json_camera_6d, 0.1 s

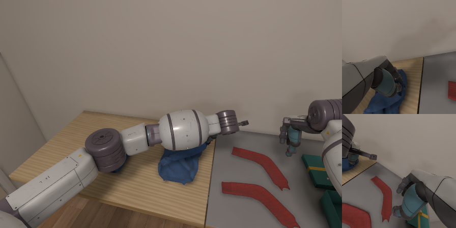R 436 119 738, 3 83 56, 24 -55 80, 44, tips 21 26 153, 30 90 154, 6 90 154. L 182 124 973, -1 76 65, 38 61 -70, 0, tips 19 -55 151, 30 -67 154, 6 -67 154. Camera 752, -4 -83 -56
{"right": {"position": [0.436, 0.119, 0.738], "rotation": [-0.971, -0.105, 0.214, 0.236, -0.547, 0.803], "gripper": 0.044, "thumb": [0.021, 0.026, 0.153], "index": [0.030, 0.090, 0.154], "middle": [0.006, 0.090, 0.154]}, "left": {"position": [0.182, 0.124, 0.973], "rotation": [0.925, -0.240, 0.294, 0.379, 0.609, -0.696], "gripper": 0.000, "thumb": [0.019, -0.055, 0.151], "index": [0.030, -0.067, 0.154], "middle": [0.006, -0.067, 0.154]}}

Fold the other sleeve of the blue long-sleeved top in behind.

{"right": {"position": [0.436, 0.119, 0.738], "rotation": [-0.971, -0.105, 0.214, 0.236, -0.547, 0.803], "gripper": 0.044, "thumb": [0.022, 0.026, 0.153], "index": [0.030, 0.090, 0.154], "middle": [0.006, 0.090, 0.154]}, "left": {"position": [0.186, 0.130, 0.975], "rotation": [0.917, -0.257, 0.306, 0.400, 0.609, -0.685], "gripper": 0.000, "thumb": [0.026, -0.084, 0.136], "index": [0.029, -0.044, 0.143], "middle": [0.007, -0.056, 0.148]}}
